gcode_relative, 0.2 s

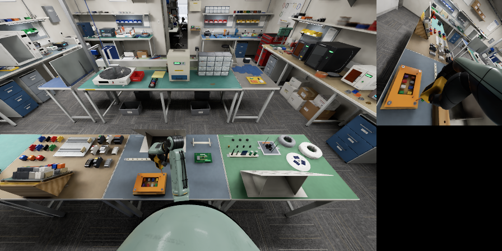R 520 188 265, 2 2 -100, 40 92 2, 35, tips 26 26 149, 30 82 150, 8 80 149, -13 52 67. Base. Head 0 45. Camera 112 0 983, 71 0 -71, 0 -100 0

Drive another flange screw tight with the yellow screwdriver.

G91 G1 X1.3 Y22.6 Z5.7 A0.0 B0.1 C-4.6 S20.8
M100 (thumb) -1.4 0.1 1.0
